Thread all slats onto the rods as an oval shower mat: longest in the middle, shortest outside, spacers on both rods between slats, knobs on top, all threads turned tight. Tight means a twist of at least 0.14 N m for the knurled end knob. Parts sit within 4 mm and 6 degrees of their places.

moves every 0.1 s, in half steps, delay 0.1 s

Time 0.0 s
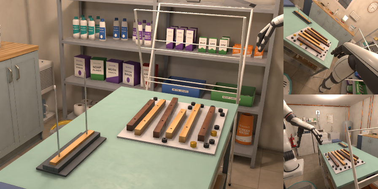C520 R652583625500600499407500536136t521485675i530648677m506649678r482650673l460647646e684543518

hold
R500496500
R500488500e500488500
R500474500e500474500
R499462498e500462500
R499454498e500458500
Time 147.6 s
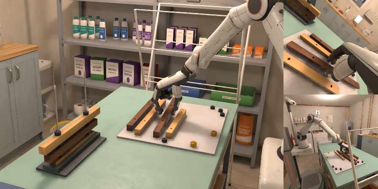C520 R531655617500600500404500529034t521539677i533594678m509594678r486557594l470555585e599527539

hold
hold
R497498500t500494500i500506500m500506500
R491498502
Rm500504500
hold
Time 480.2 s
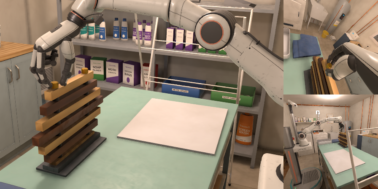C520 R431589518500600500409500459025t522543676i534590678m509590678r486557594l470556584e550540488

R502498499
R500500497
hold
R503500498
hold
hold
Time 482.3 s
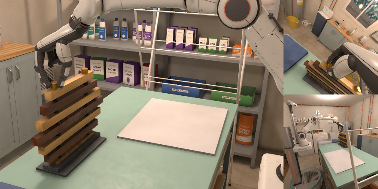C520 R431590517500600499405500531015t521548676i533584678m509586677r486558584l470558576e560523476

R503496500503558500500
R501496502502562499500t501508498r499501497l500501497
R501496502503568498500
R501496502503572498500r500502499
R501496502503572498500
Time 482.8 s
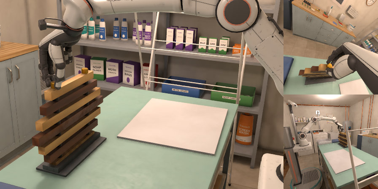C520 R430589517499600499440500580015t522548676i533584678m509585677r486559580l469560572e557524470

R503496500502558496500
R503496500502538496500
R503496500500520497500
R506496501
R506496501
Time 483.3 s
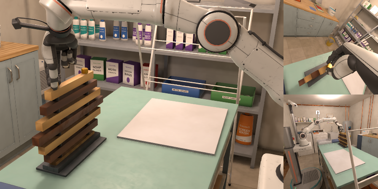C520 R430589517499600500475500597015t521548676i533584678m509585677r486560580l469560572e545536467

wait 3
R504496502
R505494504
hold
hold
Rt501507498i500497499m500498499r500501499
Rt500503500i500499500m500499500
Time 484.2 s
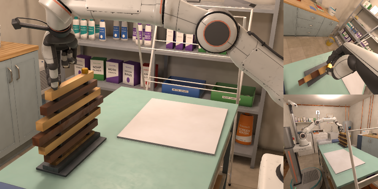C520 R430589517500600500475500597015t522547676i534584678m509585677r486560580l469560572e545536467

R505494504500498500500t500499500i500501500m500501500r500499500
R505494504500496500500t500499500m500501500r500499500
R504496502500486500500t500499500i500502500m500502500
R504498502500470500500t500499500i500502500m500503500
R504498502501450502500t500498500i500503500
R506498501500434503500t500498499
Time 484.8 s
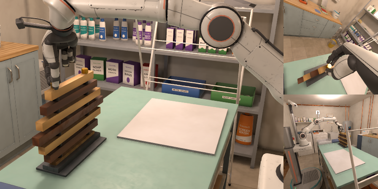C520 R430589518501600500463500593021t522544677i534586678m509588678r486560580l469560572e549532468

R506498501500430503500
R504498502500432503500i500502500r500500505l500499502
R503498500498434504500m500501500r500499505l501497507
R503496500498436504500r500498510l500498505
R504498502498442504500l501498508
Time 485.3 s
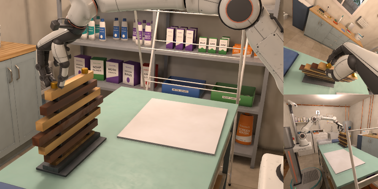C520 R431589518501600501415501552025t522543676i534590678m509589677r486559584l469558575e560522472

R503498500497444502500r499501505
R503500500497442502500r499500503l501499505
R501500502497440502500r500500502
R501500502497438502500r500499502
R503500500497440500500l500500501
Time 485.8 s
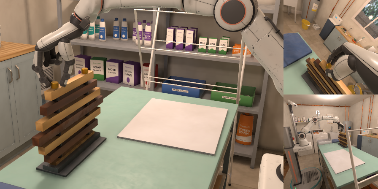C520 R431589518500600501400500498026t522543676i534590678m509590677r486558592l470555584e558526480

R504500499497450500500
R504500499496466501500
R504500499496482501500
R503500500497494500500
R502500499
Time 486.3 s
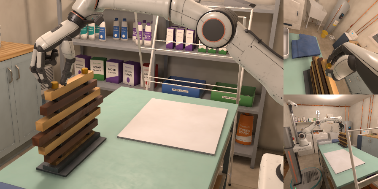C520 R431589518499600501408500460026t522543676i534590678m509590677r486557593l469555585e551538488

R503500498
hold
Ri500497500m500499501
Rt500503501i500494500m500496501
Ri500494500m500495500
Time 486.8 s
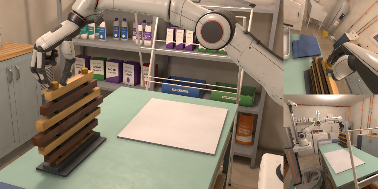C520 R431589518500600500408500460025t522543676i534589678m509590678r486557594l469555585e550539488

Rt500504500i500499499m500494499
R503498500500502500500t499505499m500494499
Rt499505500m500499500
R503498500500502500500t500502499i499497499m500499499
R502498499500514500500t501505498i499494499m500497498r500500497l501500497
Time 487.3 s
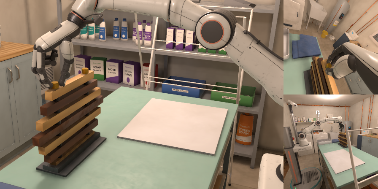C520 R431589518500600500408500461017t521547677i534587678m509585679r486557594l469555585e550539488

R503498498500528500500t501507498i499493499m499495498r500500496l501501496
R503496498500542500500t501508498r500500496
R503496498500556500500t501509498r500500496l501501496
R502496499501560502500m500496498r500500496
R503496498503558500500r500501496l501501497
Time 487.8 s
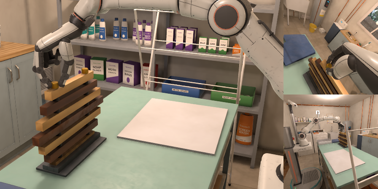C520 R431589518501600498400501497015t521547676i534585678m508584678r486557588l470557579e556529482

R503496498503556500500r500501496l500501497
R503496500503556500500
R503496500503554500500r500501496l500501497
R502496499503556500500
R502496499502562499500r500501497l500501497
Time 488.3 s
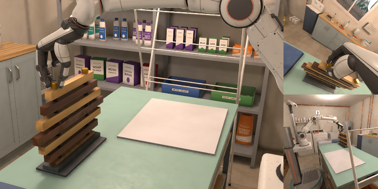C520 R431589518500600498412500548015t521548676i534585678m509584677r486559582l469558574e561522474

R500496500503570498500t502508497r499502498
R500496500503572498500
R500496500503574498500
R502496499503560498500
R502498499503544498500
